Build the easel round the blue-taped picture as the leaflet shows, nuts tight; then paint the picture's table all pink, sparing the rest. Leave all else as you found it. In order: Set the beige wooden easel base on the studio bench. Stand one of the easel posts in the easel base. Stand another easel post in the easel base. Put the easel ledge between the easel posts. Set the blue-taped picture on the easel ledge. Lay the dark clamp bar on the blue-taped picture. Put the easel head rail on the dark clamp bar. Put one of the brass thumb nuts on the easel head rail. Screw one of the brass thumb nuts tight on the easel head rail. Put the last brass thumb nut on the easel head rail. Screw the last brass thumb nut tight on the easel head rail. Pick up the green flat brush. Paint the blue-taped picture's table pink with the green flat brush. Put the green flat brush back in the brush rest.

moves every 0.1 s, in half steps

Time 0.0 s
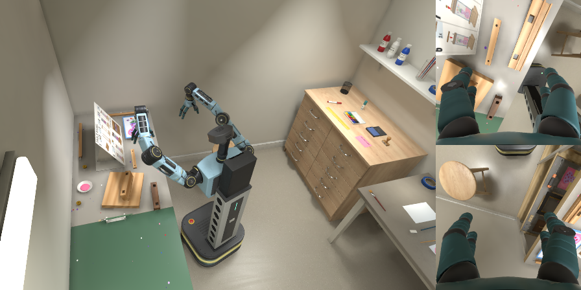C544 R486841671500600500419500441112t519434631i519566631m481566631r481434631e545817634 L414842599501600500581499559112t519566631i519434631m481434631r481566631e441811532

R504500499 L504498499
R504498499 L502496499
R504490499e498492501 L502488499e499492504
R506480498e503478503 L502478499e499480504
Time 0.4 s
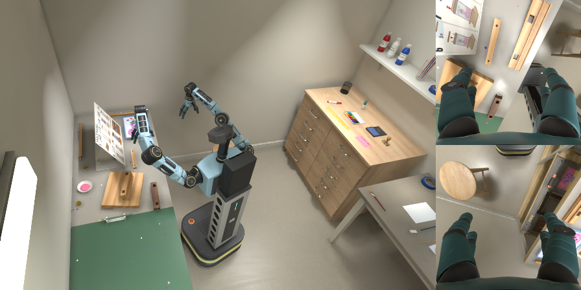C544 R485840671500600500419500441112t519434631i519566631m481566631r481434631e544817633 L414841599501600500581499559112t519566631i519434631m481434631r481566631e441810532

R506468498e505464503 L504466499e501468502
R506458498e500460500 L506458498e501458502
R504448499e491460497 L504448499e501450504
R504440499e477470493 L502438499e502446508
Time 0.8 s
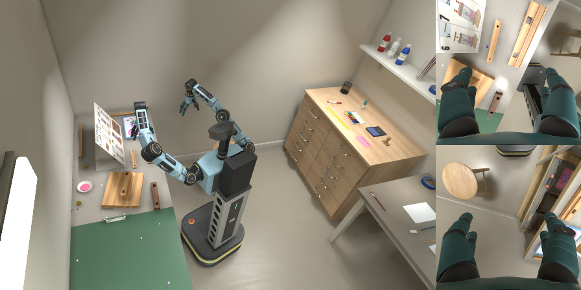C544 R486832671500600500419500441112t519434631i519566631m481566631r481434631e545810633 L414833599501600500581499559112t519566631i519434631m481434631r481566631e441803532

R504438499e472474490 L502434499e503446510
R504440499e481466494 L504438501e502446508
R505444496e495452497 L504444501e499446504
R506444498e497450499 L504442499e501446504
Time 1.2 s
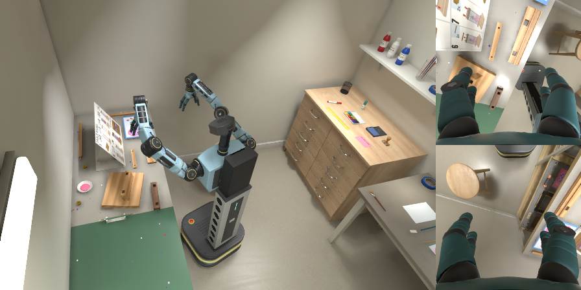C544 R486821671500600500419500441112t519434631i519566631m481566631r481434631e541803632 L414822599501600500581499559112t519566631i519434631m481434631r481566631e441793532

R506446498e498450501 L504442499e499446504
R504446499e498450501 L504444499e499446504
R504446499e501446502 L502446499e499446504
R504446499e503446501 L502444499e499446504
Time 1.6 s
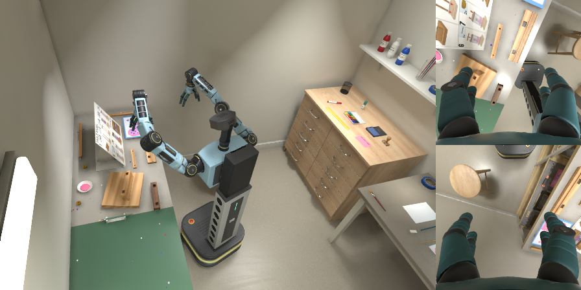C544 R485811671500600500419500441112t519434631i519566631m481566631r481434631e541793632 L414812599501600500581499559112t519566631i519434631m481434631r481566631e441783532

R506446498e503446501 L504444499e501446504
R506446498e500448500 L504444499e501446504
R506446498e501448502 L504444499e501446504
R505444496e497450499 L504442499e500446506
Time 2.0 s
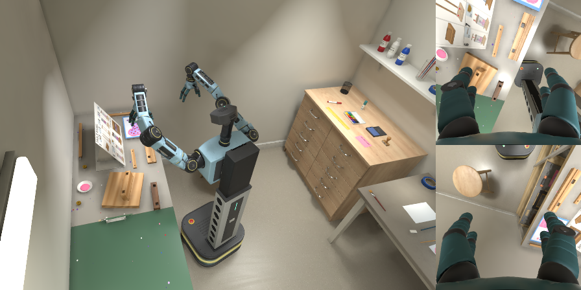C544 R486802671500600500419500441112t519434631i519566631m481566631r481434631e541783632 L414802599501600500581499559112t519566631i519434631m481434631r481566631e441773532

R505446496e500448500 L504444501e499448504
R506446498e498450501 L504444501e500448506
R506446498e501448502 L504446499e499448504
R506446498e500448500 L504444499e501446504
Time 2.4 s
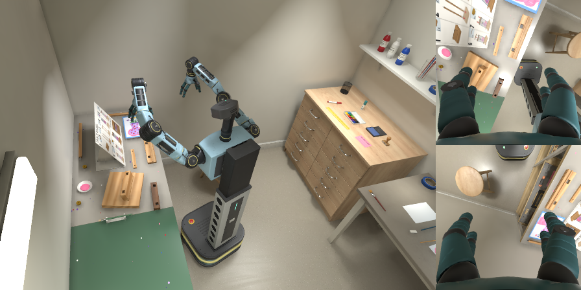C544 R485792671500600500419500441112t519434631i519566631m481566631r481434631e541773632 L414792599501600500581499559112t519566631i519434631m481434631r481566631e441764532

R506448498e503446501 L504446499e501446504
R506446498e500448500 L504444499e502448506
R506450498e506444504 L504448499e499448504
R506456498e520432510 L504454499e498450501
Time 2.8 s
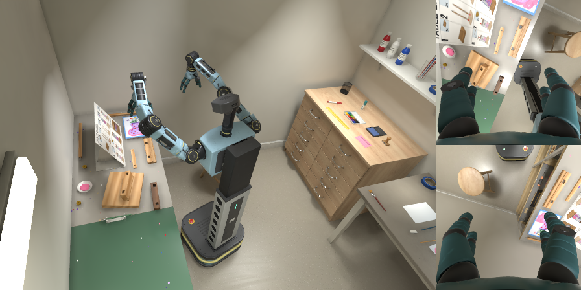C544 R485782671500600500419500441112t519434631i519566631m481566631r481434631e542763632 L414783599501600500581499559112t519566631i519434631m481434631r481566631e441754532

R506468498e525436511 L504466499e498458501
R506478498e515458508 L504476499e499474503
Re503486503
hold
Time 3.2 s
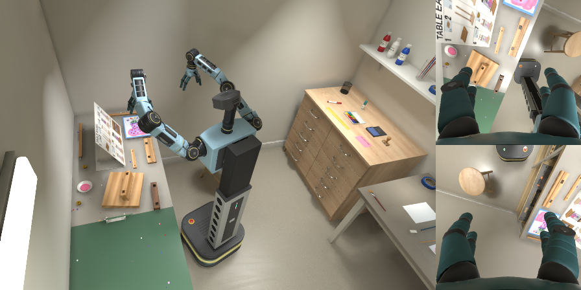C544 R485779671500600500419500441112t519434631i519566631m481566631r481434631e545754634 L414779599501600500581499559112t519566631i519434631m481434631r481566631e441748531

hold
hold
hold
R512498498 L505500496t500499500i500501500m500501500r500499500
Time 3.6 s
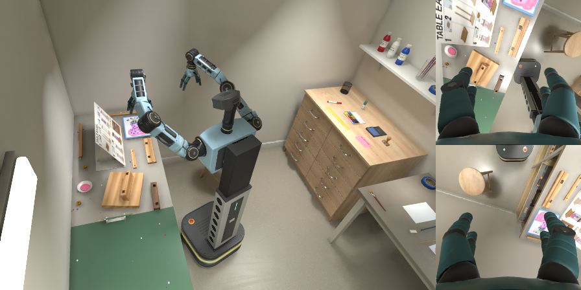C544 R485779671500600500419500441112t519434631i519566631m481566631r481434631e545754634 L414779599501600500581499559112t519566631i519434631m481434631r481566631e441748531

R530500496503500501500 L500518481t500488500i500512500m500512500r500488500
R553500493503500503500e598444531 L495542464e474532460
R582498488506500506500e639442545 L489570440499504498500t500489500i500511500m500511500r500489500e462556435
R604494485509500510500e657458548 L485592421501508496500t500489500i500511500m500511500r500489500e455580420
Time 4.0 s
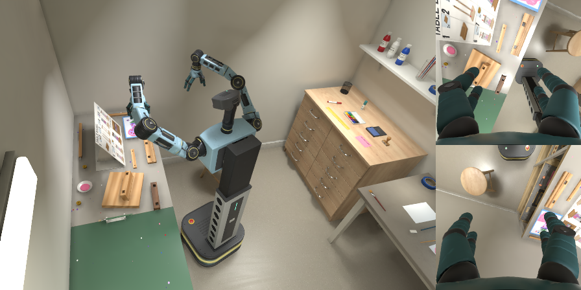C544 R495779670498600503419500442112t519434631i519566631m481566631r481434631e560746638 L412788592501600500582499558091t519553631i519446631m481446631r481554631e437753524

R618492482511500509500 L481606409500516494500t500489500i500511500m500511500r500489500e463590411
R623494483511500509500 L480612408501524491500t500498500i500503500m500503500r500497500e472598413
R625496483509498508500e645506518 L480612408502530487500t500489500i500518500m500518500r500482500e480604420
R624498487509500508500e638522518 L480612408503532484500t500497500i500504500m500504500r500496500
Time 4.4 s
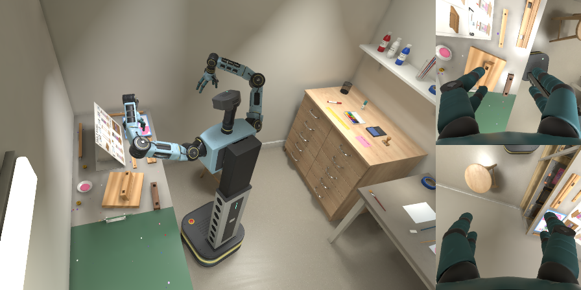C544 R516778667492599511419500441112t519434631i519566631m481566631r481434631e590742643 L408808575507600501589493545069t519543632i519458632m481458632r481542632e431771508

R625498489509500508500e631536516 L482612407503534484500
R625498489508500506500e621550511 L484612406503536484500
R626498486510500505500e615558505 L484612404504536486500
R624498487510500505500e607572505 L480610401504534486500
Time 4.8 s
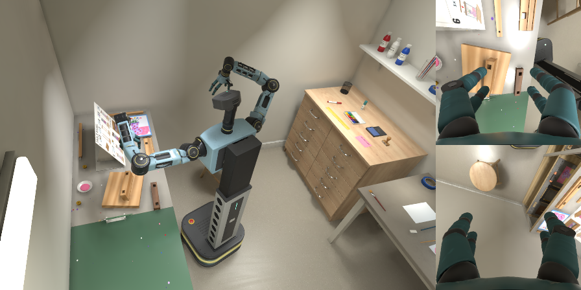C544 R537778665486597518419499441112t519434631i519566631m481566631r481434631e613750645 L405829559517598502595483524069t519543631i519457632m481457632r481543631e433788495

R624498487510500505500e599578499 L480608399506530487500e533562447
R623500489508500506500e588590499 L479606397505528488500
R625500489508502506500e576594494 L479604395503522491500e538530454
R623498489508502506500e566596491 L479598395503514495500
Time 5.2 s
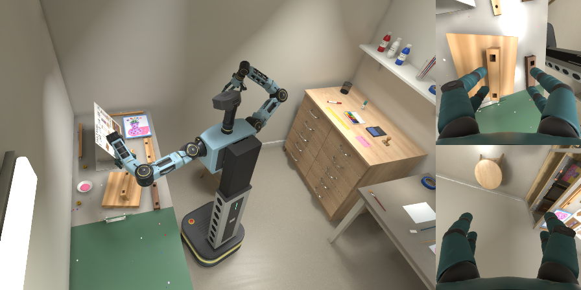C544 R559778663480595524419499441112t519434631i519566631m481566631r481434631e631766645 L401848540525597502596475508069t519543631i519457631m481457631r481543631e439799485

R606498491508502504500e552578485 L481584409
R584500492506502500500e541550478 L485562427
R551500494e525522481 L490536457498502501500
R523500499501500497500 L496516480
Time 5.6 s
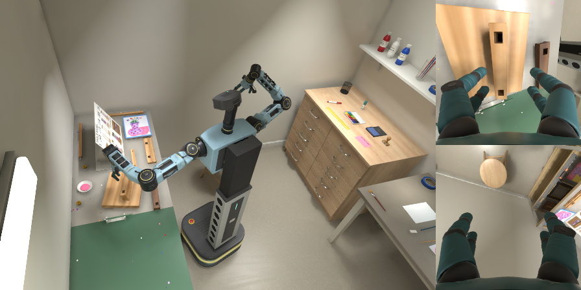C544 R572778662479593529419499441112t519434631i519566631m481566631r481434631e639777641 L398859528526597502596474506069t519543631i519457631m481457631r481543631e444802481

hold
R503500501
hold
hold
hold
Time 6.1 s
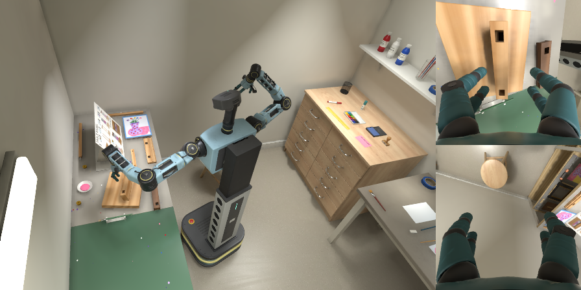C544 R572778662479594528419500441112t519434631i519566631m481566631r481434631e640778641 L398859528526597501596474506069t519543631i519457631m481457631r481543631e444802481

hold
R504498499 L502498499
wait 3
L503510497
L503526497
L503544497
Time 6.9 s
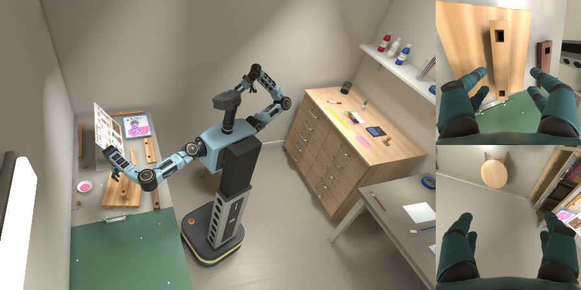C544 R572777662479594528419500441112t519434631i519566631m481566631r481434631e640777641 L398861528526597501596474506069t519543631i519457631m481457631r481543631e444802481

L504554499
L502560499501498502500e495488504
L502560499e490482508
L501550497e492482507
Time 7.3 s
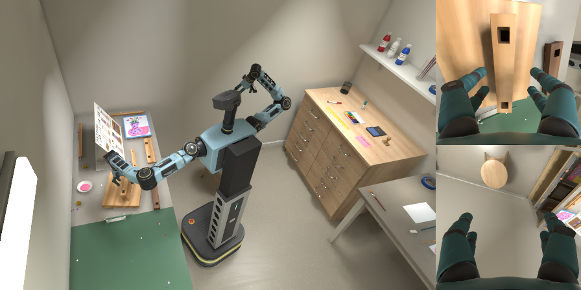C544 R572777662479594528419500441112t519434631i519566631m481566631r481434631e640777641 L398872528526597501596474506069t519543631i519457631m481457631r481543631e443800482

L502536499
L501520497
R503500497 L502508499
hold
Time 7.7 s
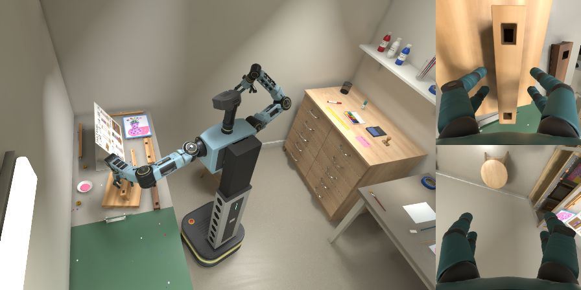C544 R572777662479594528419500441112t519434631i519566631m481566631r481434631e640777641 L398877528525597502596475506069t519543631i519457631m481457631r481543631e441798483

hold
hold
Lt500495500i500505500m500505500r500495500
Lt500489500i500511500m500511500r500489500
Lt500489500m500511500r500489500
